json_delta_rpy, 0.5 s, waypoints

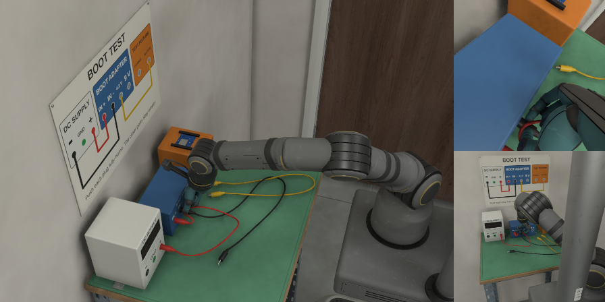R 559 136 38, 26 48 -83, -1 -86 -50, 1, tips 11 30 92, 15 50 93, 5 38 53. Base. Camera 160 953 1061, 25 -70 -67, -95 -32 -1

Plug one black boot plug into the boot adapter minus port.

{"arm": {"position": {"x": 1.0, "y": -0.1, "z": -0.4}, "rotation": {"roll": 0.1, "pitch": -0.3, "yaw": 0.2}, "grip": 0.00, "thumb": {"thumb_x": 7.9, "thumb_y": 25.9, "thumb_z": -19.0}, "index": {"index_x": 5.6, "index_y": -24.4, "index_z": -19.6}, "middle": {"middle_x": 0.0, "middle_y": 0.0, "middle_z": -0.1}}, "base": {"forward": 0.2, "left": 0.1, "turn_left": 0.0}}
